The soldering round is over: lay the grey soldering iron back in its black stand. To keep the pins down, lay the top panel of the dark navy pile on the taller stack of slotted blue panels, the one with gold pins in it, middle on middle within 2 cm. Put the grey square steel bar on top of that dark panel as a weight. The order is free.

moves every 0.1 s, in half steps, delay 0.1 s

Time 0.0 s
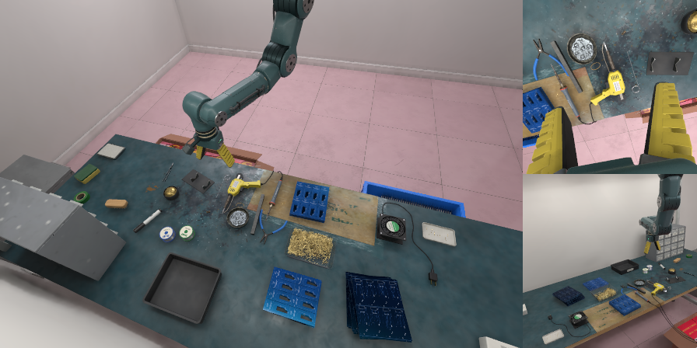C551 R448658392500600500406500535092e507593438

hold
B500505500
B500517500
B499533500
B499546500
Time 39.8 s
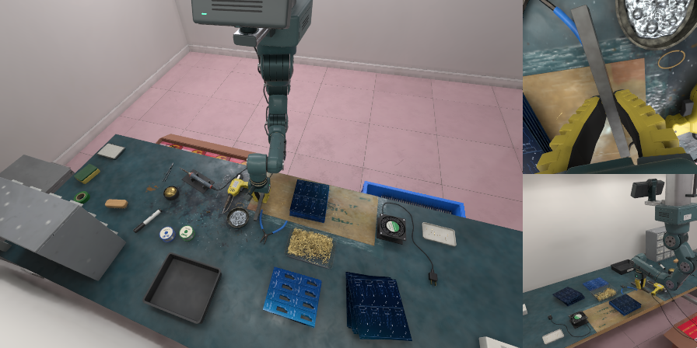C551 R485716388500600500403500523010e505675459

R599468507
R612482509500502500500
R614488508501504497500
R614492508
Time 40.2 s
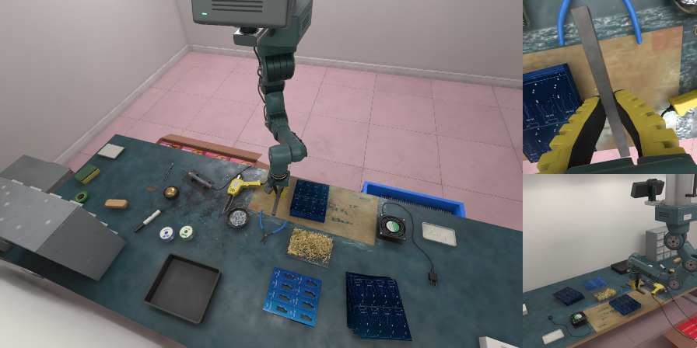C551 R506710390499600500403499525010e504673462

R611494507499502498500
R605496509499504498500
R595496508
R571496505
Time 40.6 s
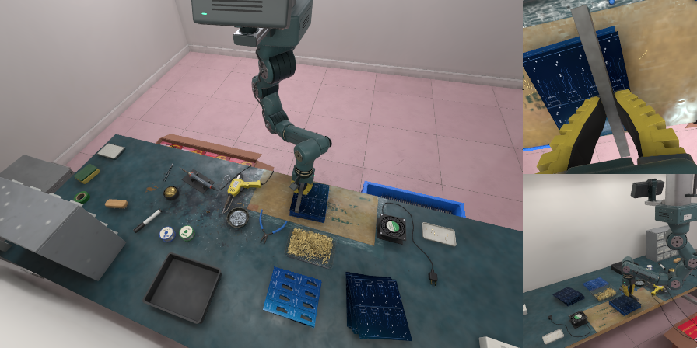C551 R529709392499600500404499527010e504673460

R547498502
R523498501
hold
R502498499
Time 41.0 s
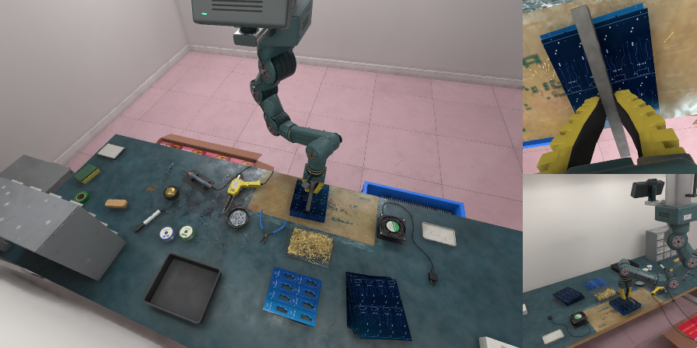C551 R537709393500600500404500527010e506673457

hold
R500502500
R500516500
R500530500
R499534498
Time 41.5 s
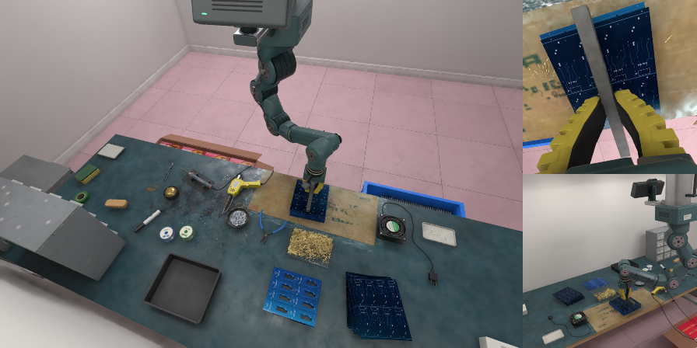C551 R537710393500600500404500527010e506673457

R499530498
R500524500
R500520500500502500526
R500512500
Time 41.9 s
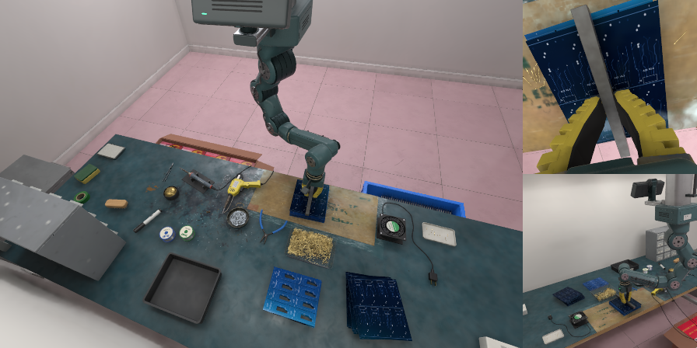C551 R537718392500600500404500528010e505675458

hold
hold
hold
hold
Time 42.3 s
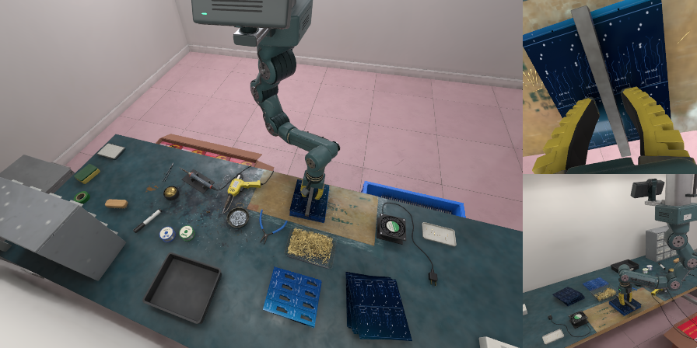C551 R537719392500600500404500528033e505675458

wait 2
R500482500
R500462500
R502442499
R500430500
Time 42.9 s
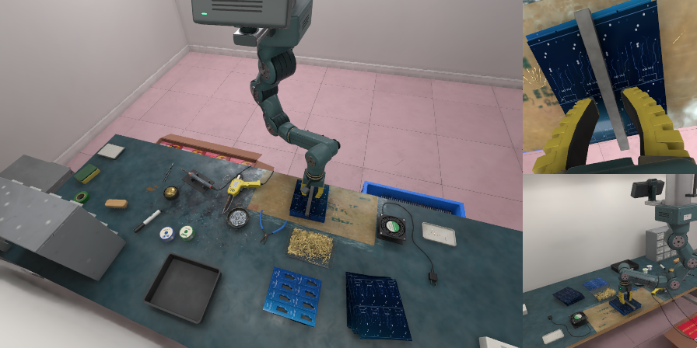C551 R537713392500600500404500528033e506674457

R500426500
R500432500
R500448500
R500464500
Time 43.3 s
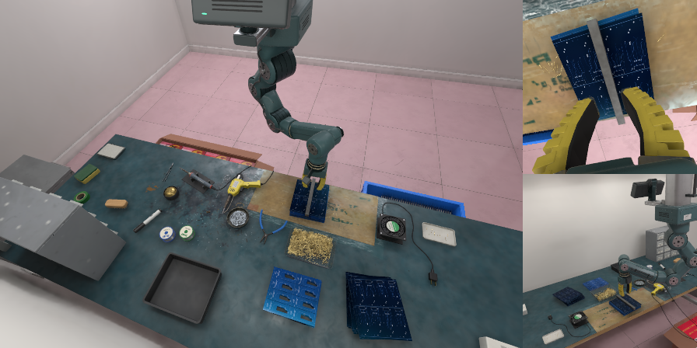C551 R537700392500600500404500528033e507666456

R500480500
hold
hold
hold
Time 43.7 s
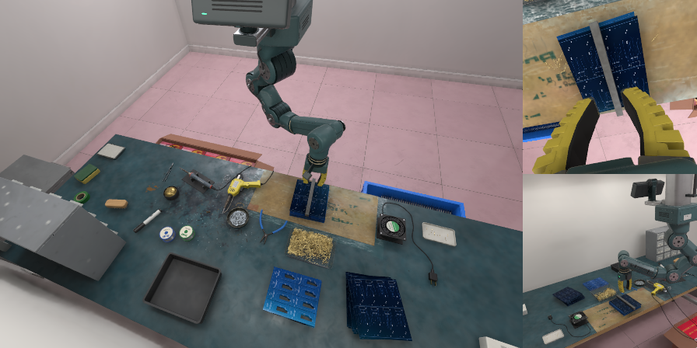C551 R537695392500600500404500528033e507661456

hold
hold
hold
hold
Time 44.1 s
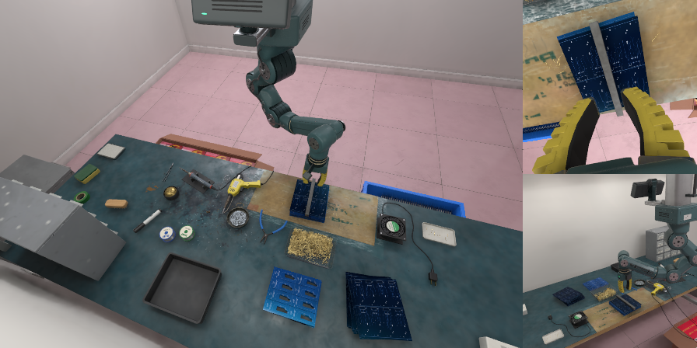C551 R537695392500600500404500528033e507661456

hold
hold
hold
hold
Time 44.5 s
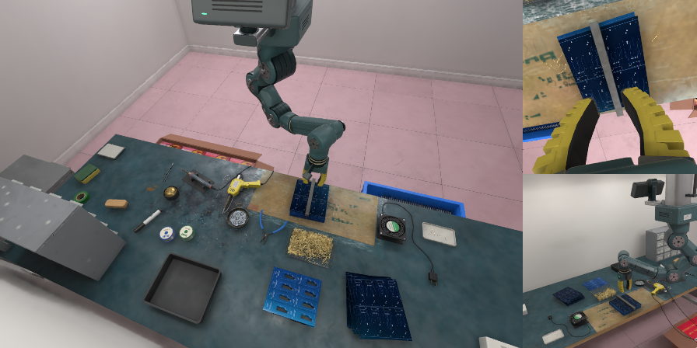C551 R537695392500600500404500528033e507661456

done
